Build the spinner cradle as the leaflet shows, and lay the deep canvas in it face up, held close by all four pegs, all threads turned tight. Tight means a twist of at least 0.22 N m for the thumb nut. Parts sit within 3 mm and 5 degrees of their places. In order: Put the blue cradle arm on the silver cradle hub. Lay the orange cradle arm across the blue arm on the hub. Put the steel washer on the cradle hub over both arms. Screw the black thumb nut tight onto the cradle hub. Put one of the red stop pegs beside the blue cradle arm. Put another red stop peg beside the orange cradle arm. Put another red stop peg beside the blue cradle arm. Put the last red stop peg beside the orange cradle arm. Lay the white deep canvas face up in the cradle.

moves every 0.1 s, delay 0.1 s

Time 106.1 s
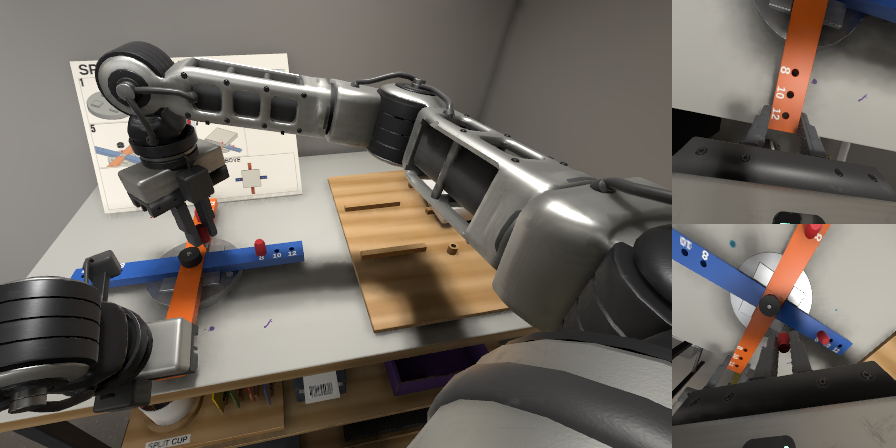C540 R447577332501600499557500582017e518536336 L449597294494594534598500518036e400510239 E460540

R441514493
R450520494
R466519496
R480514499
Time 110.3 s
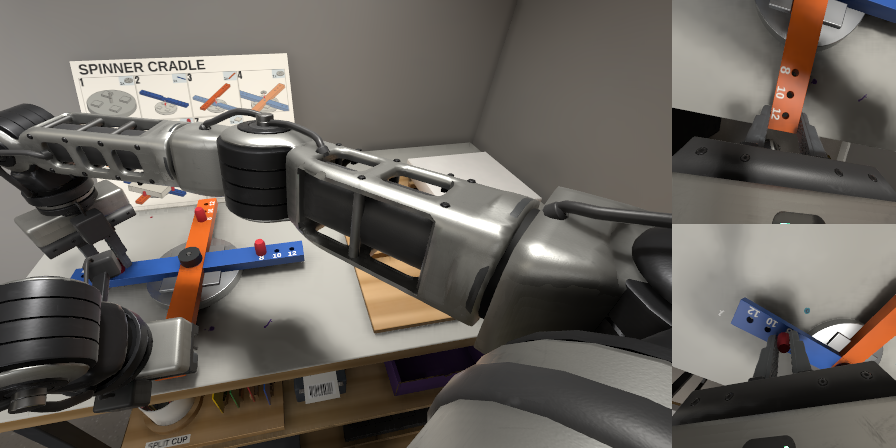C540 R414591330501600500557500582017e484538314 L449597294494594534598500518037e400510239 E460540

hold
R500496500
R500486500
R504473501
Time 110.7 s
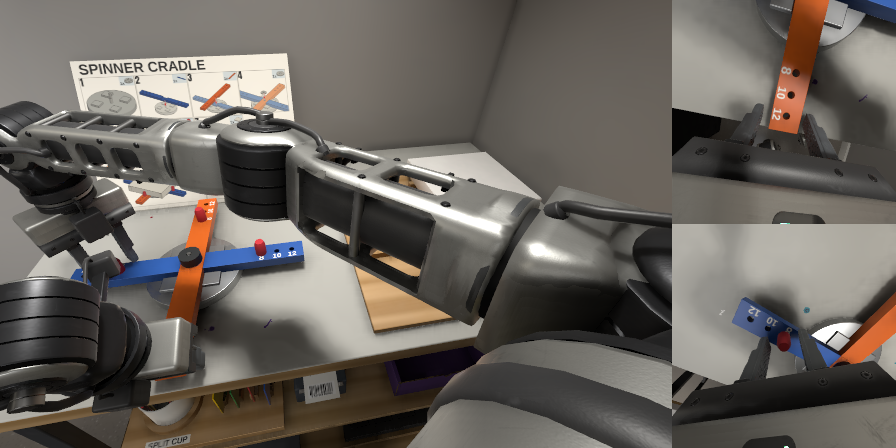C540 R414591330501600500557500582040e484537314 L448597294494594534598500518056e400510239 E460540

R510462501
R521465503
R535481505
R546495506
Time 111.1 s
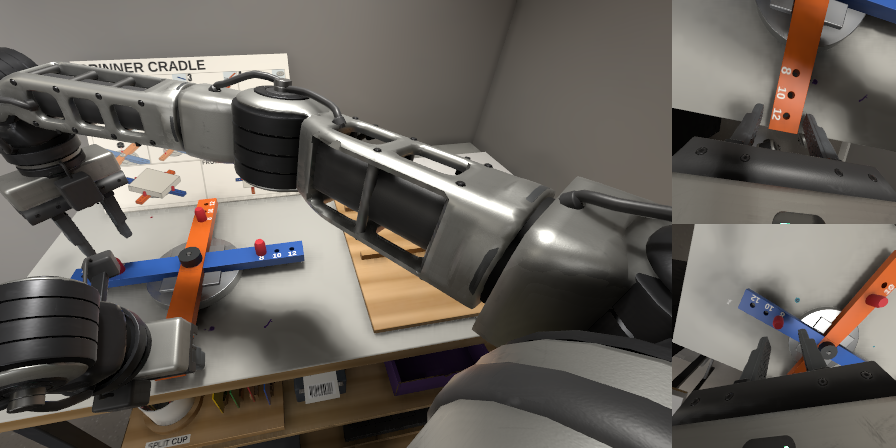C540 R418576330500600500557500582040e489531319 L448597294494594534598500518056e400510239 E460540

R551500507
R553500507 L501497499
R554501506 L501486497
R555501507 L500472494500498499500
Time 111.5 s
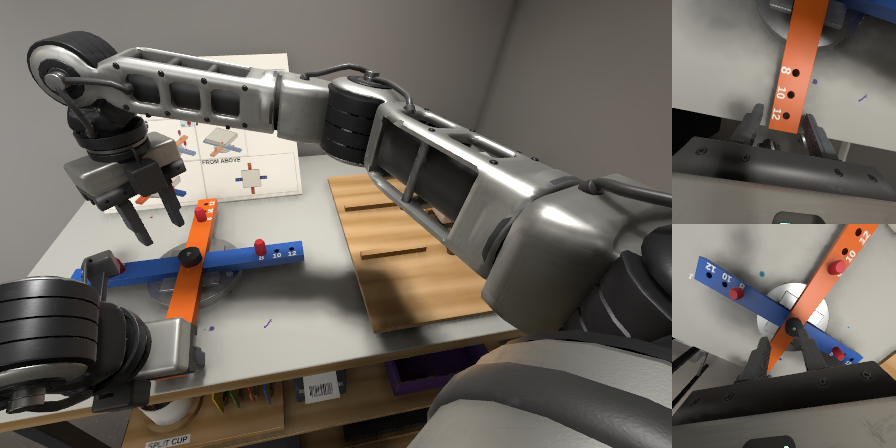C540 R436575333500600500557500582040e510533334 L448597294494594534598500518056e400510239 E460540

R555501507e555496515 L498457490501493498500
R555501507 L493454490502485496500
R554501506 L486469494503473493500
R554501507 L480487499504464490500e494494485
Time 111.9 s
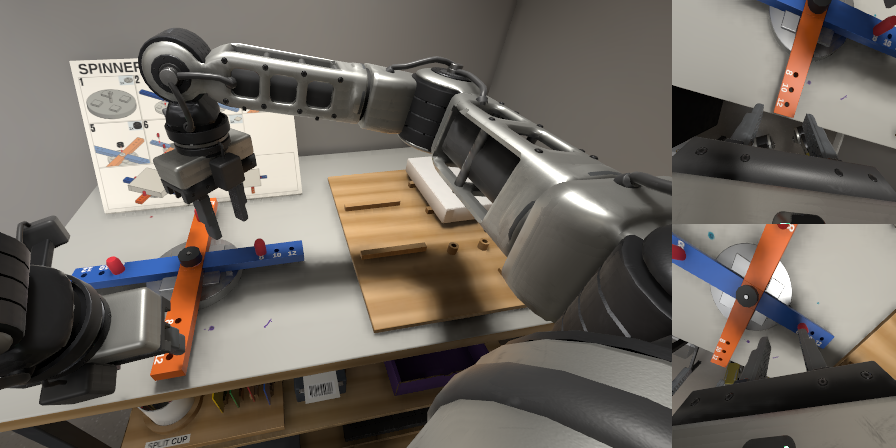C540 R463574336500600501557500582040e534533340 L447580290493593535596496529056e398501230 E460540

R554501507 L477495502505460489500e494498488
R554501507 L476497503506460489460e493501489
R554501507 L476498502507460488460e493503489
R553500507 L477497502508460488460
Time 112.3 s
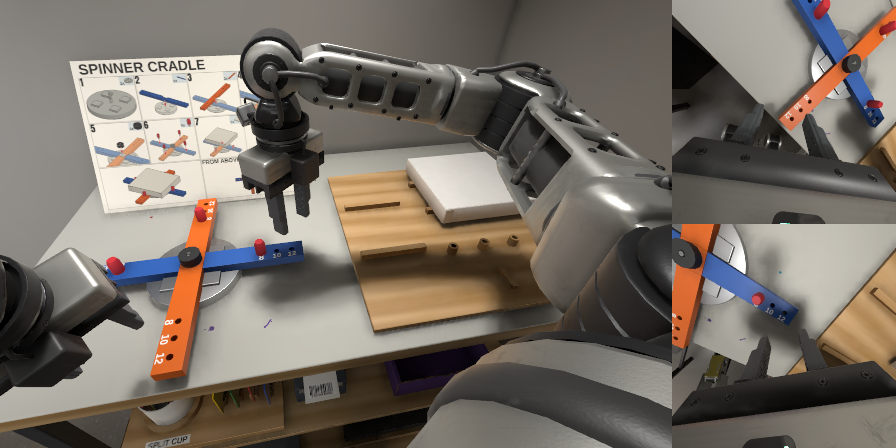C540 R487575339500600500557500582040e557534338 L438576291488592536563479575042e395500224 E460540

R553501507 L477497502508461488484
R554501507 L477497502509461488500
R554500507500500500500 L477497502509461488500
R553500507 L477497502510461488500e495504490
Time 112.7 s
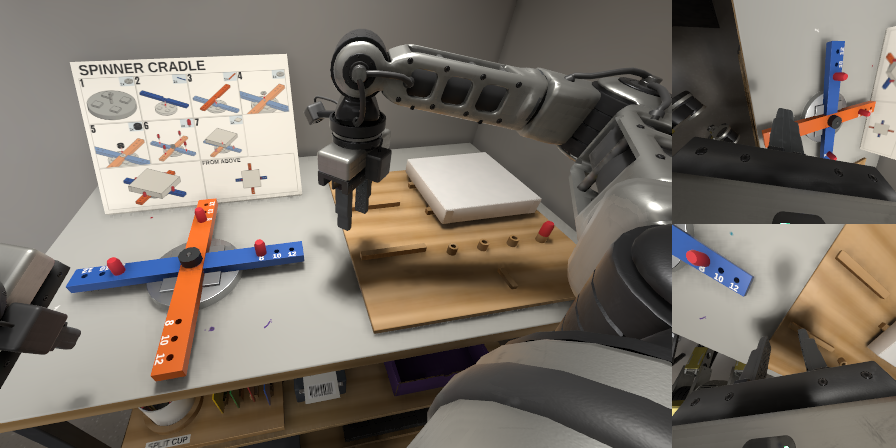C540 R510575342500600500557500582040e580533329 L428575292482591538506462592000e392503219 E460540

R553500508 L477497503511461488500e495503490
R553500508 L477496503511462487500e495505490
R554500507 L477496502511462487500e494507490
R554500507 L477497502512462486500e494507490
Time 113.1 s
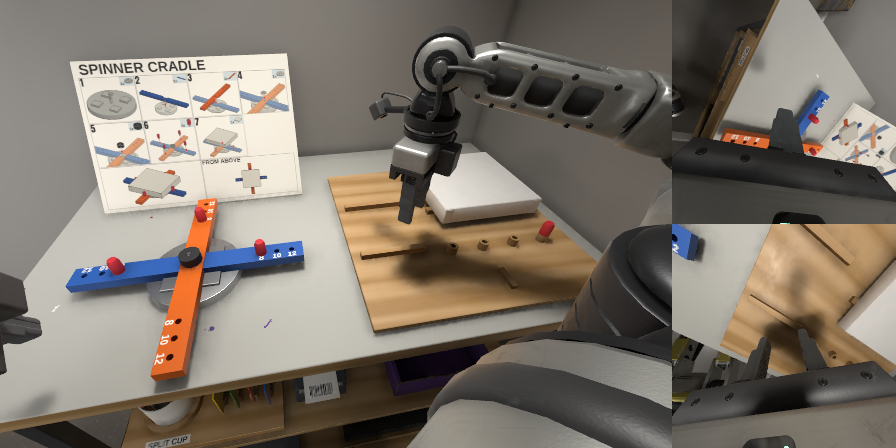C540 R531575344500600500557500582040e598531313 L419574293477589540454454576000e389505215 E460540

R553500507 L477497502513462486500
R553501507e519499466 L477497502514463487500
R554501507 L477497502514463487500
R554502507 L477497502515463486500
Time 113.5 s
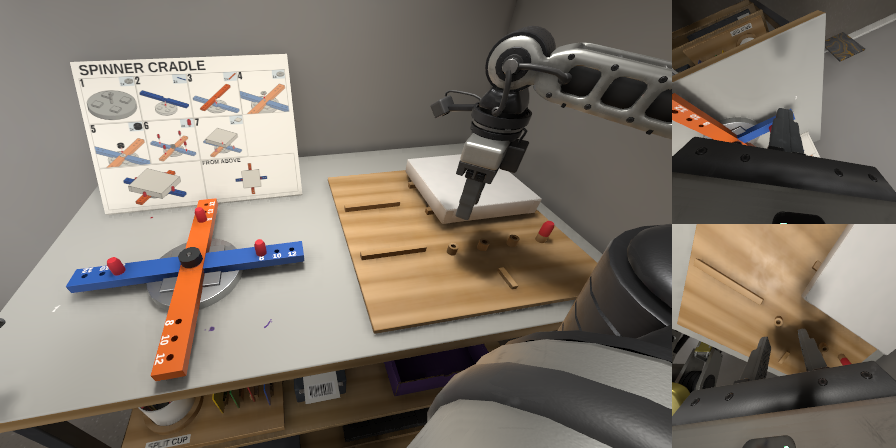C540 R557575348500600500557500582040e608530297 L407572294471586542411460522000e387508211 E460540

R553503507 L477496502515464486500
R550504507 L478497502515465486500e497506493
R545504506 L479497502514468487500
R537503505 L483497502513473489500
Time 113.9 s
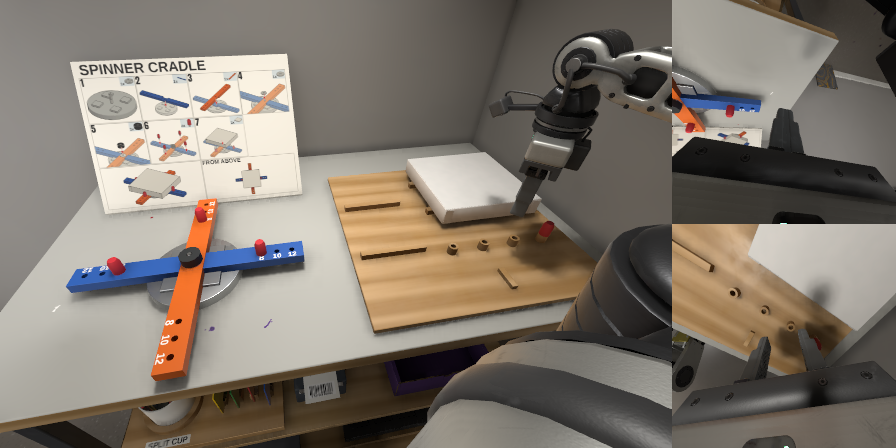C540 R580577351500600500557500582040e612529286 L398571295466583544408481464000e385512207 E460540

R524502504e502503494 L488498501509481492500
R514502502 L493499501505489495500
R506501501 L497500501503495498500
hold
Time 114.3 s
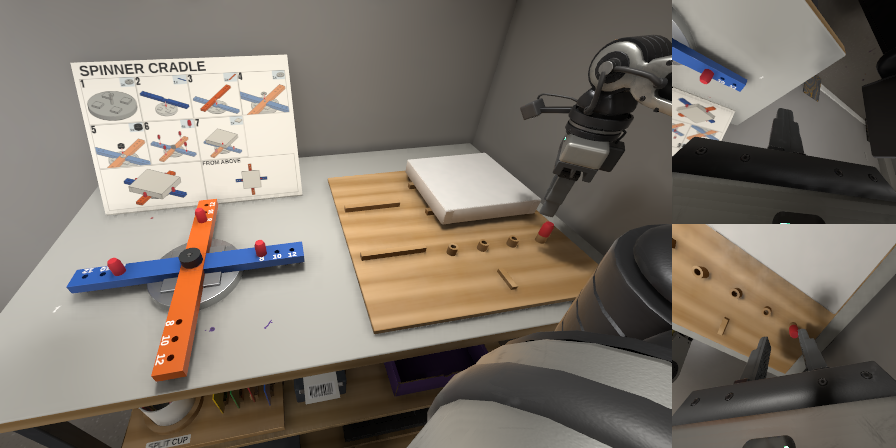C540 R591578352500600500557500582040e613530283 L392570295463582544422499438000e384514205 E460540

hold
hold
R506510501
R512520502
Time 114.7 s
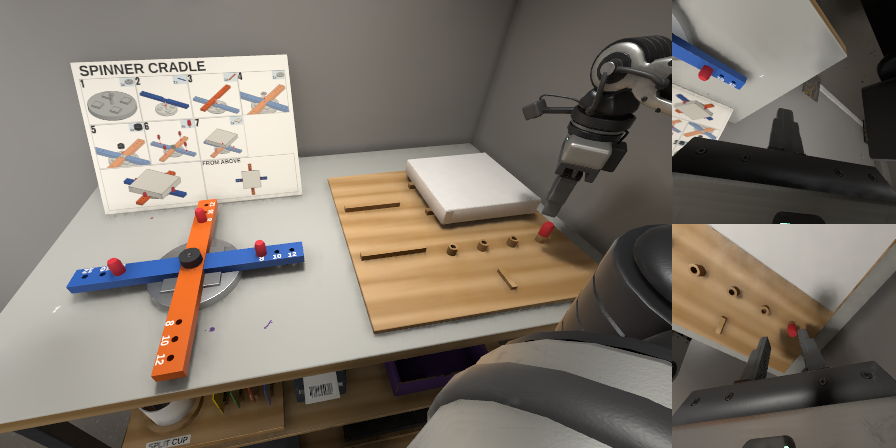C540 R592578352500600500557500582040e613530283 L392570295463581545423500436000e384515205 E460540

R512526502
R508527501
R504524500
R501518500
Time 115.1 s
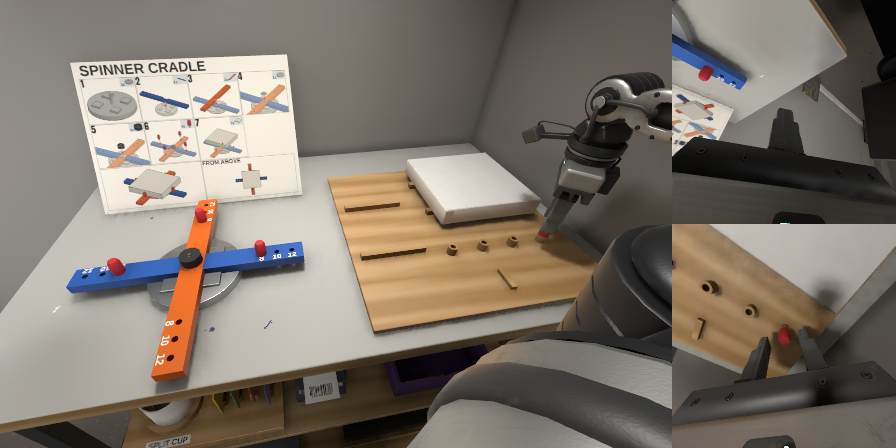C540 R597590353500600500557500582040e613530282 L392570295463581545423500436000e384515205 E460540

R500510500
hold
R500500500
hold
R500500500500500500460
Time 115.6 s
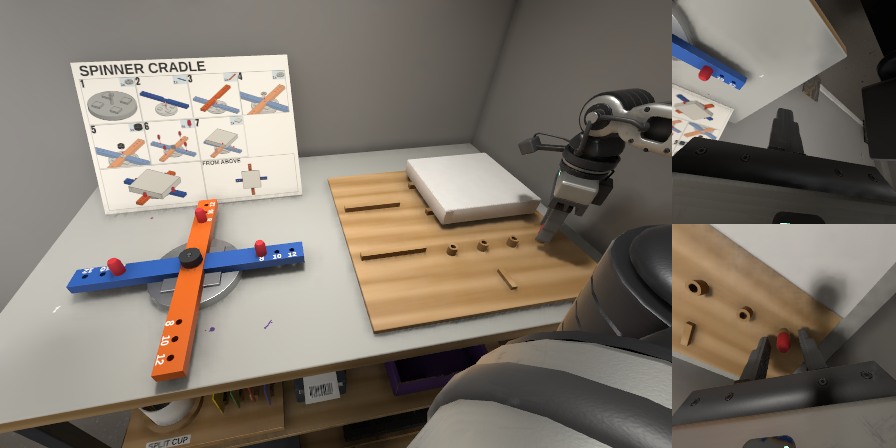C540 R597593353500600500557500582040e613530283 L392570295463581545423500436000e384515205 E460540

Re500503500
hold
hold
R499498500
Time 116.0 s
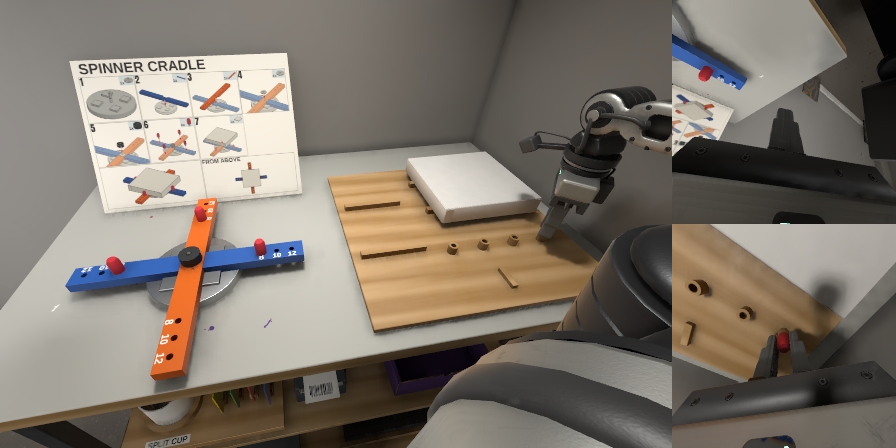C540 R597593353500600500557500582017e613530283 L392570295463581545423500436000e384514205 E460540

R499487500
R498475500
R487464496e500500500
R473461491
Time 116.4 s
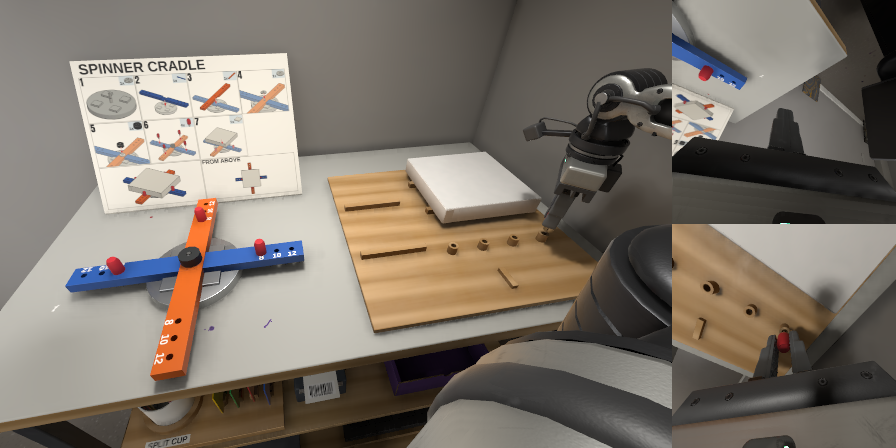C540 R596585352500600500557500582017e613529282 L392570295463581545423500436000e384514205 E460540

R458474486
R447490483
R441499481499500501500
R440501480e495502518
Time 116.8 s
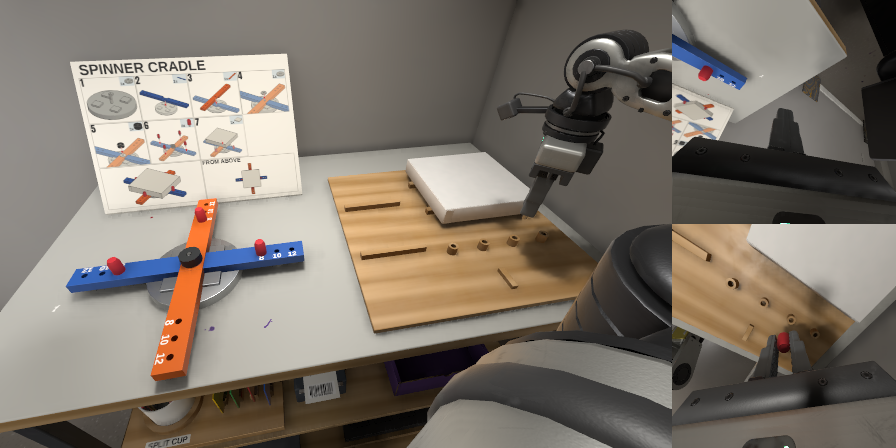C540 R580576347501600501557499582017e613529284 L392570295463581545423500436000e384514205 E460540

R440501480e492505525
R440500481e488504532
R440500481e484502537
R441500481e478503542
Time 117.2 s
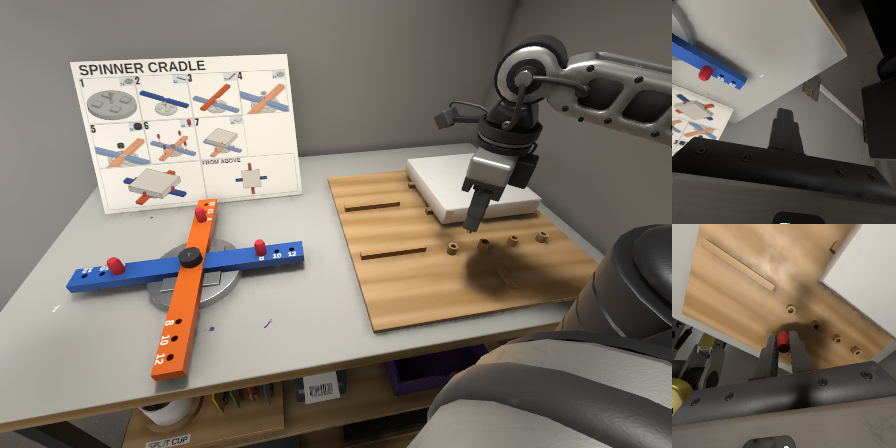C540 R550576338500600500557500582017e609530294 L392570295463581545423500436000e384514205 E460540

R441500481
R441500481
R441500480
R441500480
